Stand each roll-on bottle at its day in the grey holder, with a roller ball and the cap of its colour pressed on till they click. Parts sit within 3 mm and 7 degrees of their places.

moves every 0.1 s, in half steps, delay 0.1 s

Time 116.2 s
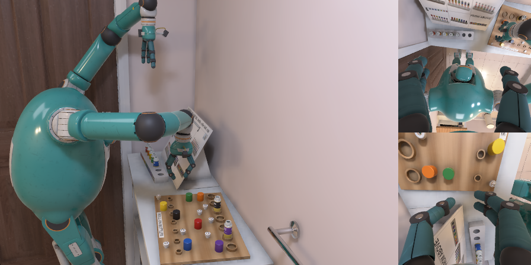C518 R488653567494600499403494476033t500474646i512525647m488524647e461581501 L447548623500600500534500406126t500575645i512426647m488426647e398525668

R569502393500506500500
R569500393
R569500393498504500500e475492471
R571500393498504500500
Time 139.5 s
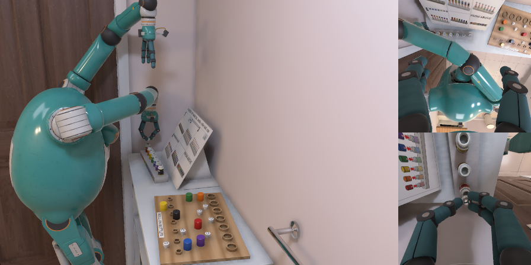C518 R438654686494600498406493467008t500488643i512513645m488513645e434590613 L447548623500600500534500406126t500575645i512426647m488426647e398525668

R502524500
R500520500
R500518500i500487495
R500522500
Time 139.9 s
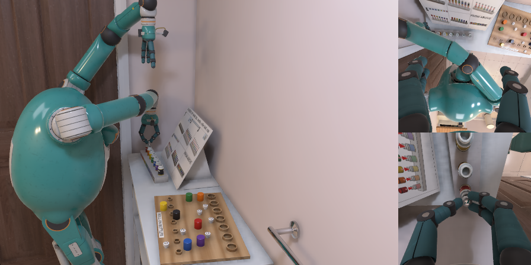C518 R438658686494600498406494467008t500488643i512513645m488513645e433593613 L446548623500600500534500406126t500575645i512426647m488426647e398525668

R502514502
R500512500
hold
hold
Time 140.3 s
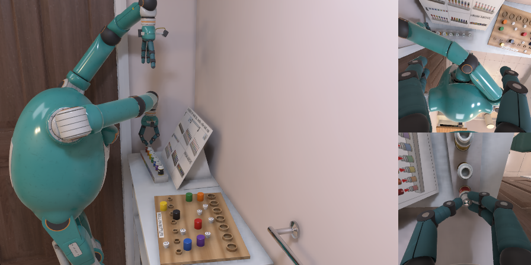C518 R438659685494600498406493467008t500489643i512513645m488513645e433594613 L447548623500600500534500406126t500575645i512426647m488426647e398525668

hold
R500506502t500509497i500491497m500492498
R502504502t500503499i500497499m500497499
R502502502t500499500i500501500m500501500
R500500502t500498500i500502500m500502500
